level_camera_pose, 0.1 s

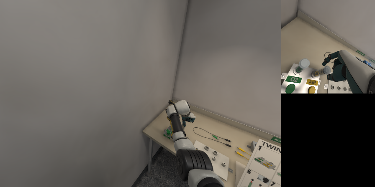R 322 565 563, -1 100 -1, 82 1 57, 7, tips -2 31 124, 32 61 125, 7 45 70, -10 42 62, -21 40 57. Base. Camera 719, 0 49 87, 100 0 0
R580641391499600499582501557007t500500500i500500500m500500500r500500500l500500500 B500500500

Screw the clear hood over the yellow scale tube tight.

R580641391499600499582501557000t513516498i491484495m500500499r500500499
